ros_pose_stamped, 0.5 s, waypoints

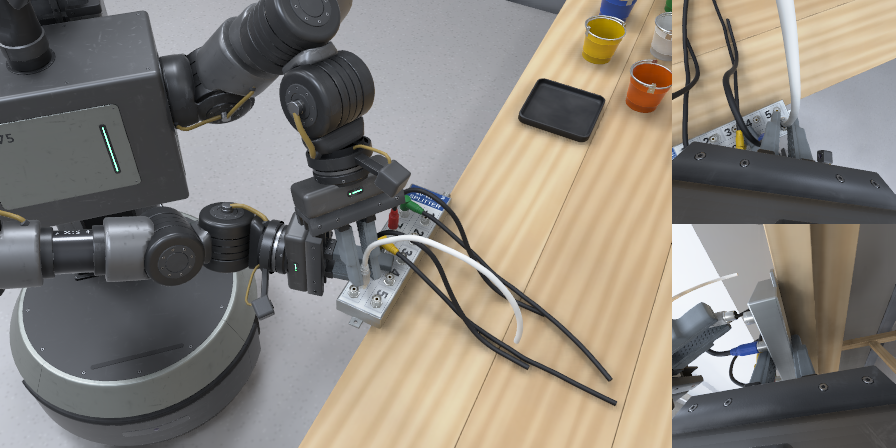R 493 395 811, 51 86 0, 0 0 -100, 22. L 533 355 875, 44 7 -90, 17 -99 0, 12. Camera 966 197 1497, -62 18 -76, 28 96 0
right_pose: {position: {x: 0.4933, y: 0.3953, z: 0.8109}, orientation: {x: -0.682, y: 0.189, z: -0.186, w: 0.681}}
right_gripper: {position: 0.0218}
left_pose: {position: {x: 0.5328, y: 0.3555, z: 0.8747}, orientation: {x: -0.970, y: -0.082, z: -0.227, w: 0.019}}
left_gripper: {position: 0.0116}

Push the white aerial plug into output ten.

right_pose: {position: {x: 0.4934, y: 0.3955, z: 0.8088}, orientation: {x: -0.685, y: 0.192, z: -0.183, w: 0.678}}
right_gripper: {position: 0.0003}
left_pose: {position: {x: 0.5252, y: 0.3481, z: 0.8649}, orientation: {x: -0.972, y: -0.071, z: -0.225, w: 0.012}}
left_gripper: {position: 0.0004}
